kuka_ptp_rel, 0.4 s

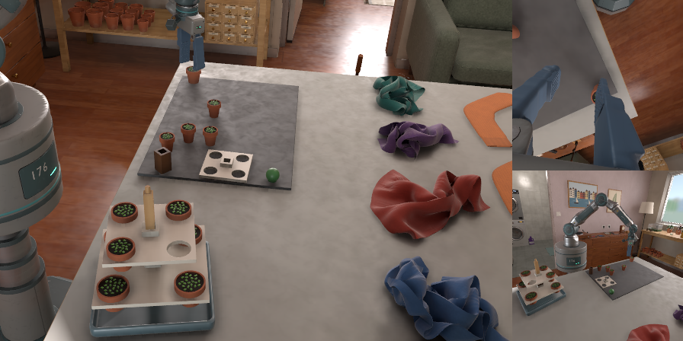R joints -59 41 91 4 49 -2, 332 523 958, -6 2 -100, -84 53 6, 58. Torso joints 225. Base. Camera 960 -966 1679, -21 79 -57, 96 29 5

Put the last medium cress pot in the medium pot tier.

PTP_REL {A1 -3.63, A2 6.25, A3 -10.32, A4 -0.48, A5 4.12, A6 2.39}
